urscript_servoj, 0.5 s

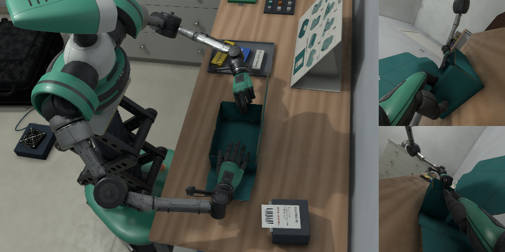R joints 49 37 -50 63 125 -72 -88, 515 -122 8, -8 51 -85, 8 86 51, 28, tips 53 105 73, 27 143 97, 4 153 102, -17 145 98, -40 124 83. L joints 26 45 -29 93 113 -48 -91, 524 133 46, 40 -46 -79, -9 84 -53, 17, tips 13 -32 123, 23 -63 125, 6 -64 125, -10 -43 56, -22 -42 51. Torso joints 249. Base. Camera 744 -860 1290, -26 56 -79, 95 29 -11
servoj([0.8608, 0.6421, -0.8796, 1.0928, 2.1827, -1.2564, -1.5356]) # right
rq_move(180) # right
set_thumb([0.053, 0.105, 0.073]) # right
set_index([0.027, 0.143, 0.097]) # right
set_middle([0.004, 0.153, 0.102]) # right
set_ring([-0.017, 0.145, 0.098]) # right
set_little([-0.040, 0.124, 0.083]) # right
servoj([0.4489, 0.7821, -0.5013, 1.6216, 1.9637, -0.8311, -1.5871]) # left
rq_move(210) # left
set_thumb([0.013, -0.032, 0.123]) # left
set_index([0.023, -0.063, 0.125]) # left
set_middle([0.006, -0.064, 0.125]) # left
set_ring([-0.010, -0.043, 0.056]) # left
set_little([-0.022, -0.042, 0.051]) # left
set_torso([0.249])
set_base([0.000, 0.000, 0.0000])

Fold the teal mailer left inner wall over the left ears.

servoj([0.8641, 0.6312, -0.8845, 1.0689, 2.1756, -1.2579, -1.5454]) # right
rq_move(176) # right
set_thumb([0.052, 0.103, 0.076]) # right
set_index([0.027, 0.143, 0.096]) # right
set_ring([-0.018, 0.145, 0.097]) # right
set_little([-0.040, 0.123, 0.086]) # right
servoj([0.4233, 0.7199, -0.4787, 1.5363, 2.0041, -0.8557, -1.6883]) # left
rq_move(254) # left
set_thumb([0.017, -0.038, 0.122]) # left
set_index([0.023, -0.061, 0.124]) # left
set_middle([0.006, -0.058, 0.122]) # left
set_base([0.000, 0.000, -0.0006])
